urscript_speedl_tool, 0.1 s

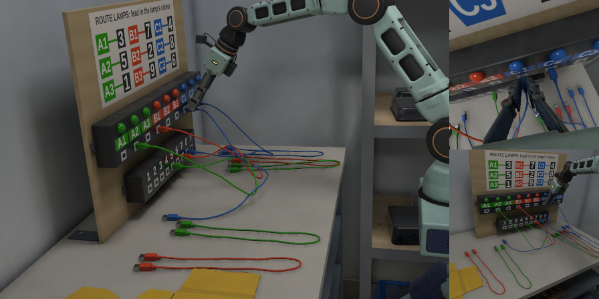R -113 352 1501, -55 82 16, 27 0 96, 14. Base. Camera 570, -2 32 95, 100 7 0

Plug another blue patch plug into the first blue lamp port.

speedl(in_tool([0.035, 0.001, 0.023, 0.00, 0.00, 0.00]), a=5)
rq_move(255)
set_base([0.000, 0.000, 0.00])
